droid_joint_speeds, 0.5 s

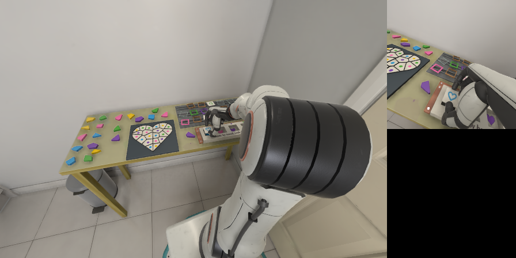R joints 35 -2 126 40 46 -69, 528 -145 42, 5 31 -95, 99 -14 1, 24, tips 24 35 155, 24 98 156, 9 63 97, -14 58 86, -31 57 78. Torso joints 332. Base. Camera 18 127 603, 68 -25 -69, -34 -94 0

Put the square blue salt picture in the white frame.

[0.01, 0.03, 0.03, 0.07, -0.04, -0.07, 0.93, 0.000, 0.000, 0.000, 0.000, 0.000, 0.000, 0.000, 0.000, 0.000, 0.000, 0.000, 0.000, 0.000, 0.000, 0.000, 0.000, 0.000, 0.000, 0.000]
